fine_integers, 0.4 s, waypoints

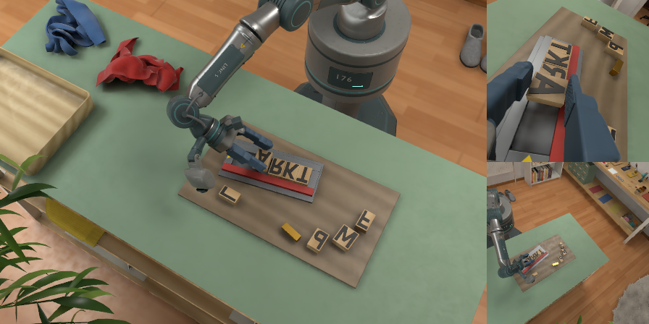R 676 -213 73, 13 81 -58, 99 -14 3, 50. Base. Camera 1297 -86 1221, -47 -13 -87, -20 98 -4
67641,-21309,7315,-17778,-15616,-9519,5038,0,0,0

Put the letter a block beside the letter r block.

67672,-21169,5281,-17820,-15575,-9537,3952,-34,33,4
